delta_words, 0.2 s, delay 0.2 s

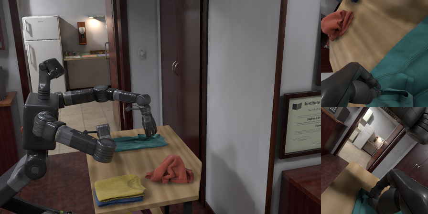R -390 801 1938, -9 89 45, -18 -45 87, 0, tips 15 35 123, 21 48 125, 8 47 124, -12 47 122, -28 49 110. L -95 774 1920, 8 91 40, -19 -38 90, 0, tips 16 -40 125, 22 -52 126, 5 -46 125, -12 -47 122, -28 -49 109. Base. Camera 834, -1 30 96, 100 3 0

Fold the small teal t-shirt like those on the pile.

R right 1 down 6 near 3 tipaway 2t506537481i497479489m497491495r500500500l500500500 L right 2 down 24 near 10 tipaway 3 cw 2t505458476i497525487m500510494r500499500l500500500 B500500500
